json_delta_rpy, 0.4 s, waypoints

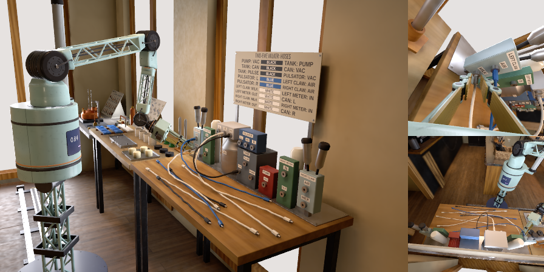R 604 508 74, 89 0 -46, 40 -51 76, 28. Base. Camera 947 -1480 639, -12 96 -24, 99 13 2

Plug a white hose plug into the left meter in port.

{"arm": {"position": {"x": -58.1, "y": -31.2, "z": 34.0}, "rotation": {"roll": -0.3, "pitch": -0.1, "yaw": -0.2}}, "base": {"forward": 0.1, "left": 0.0, "turn_left": 0.0}}
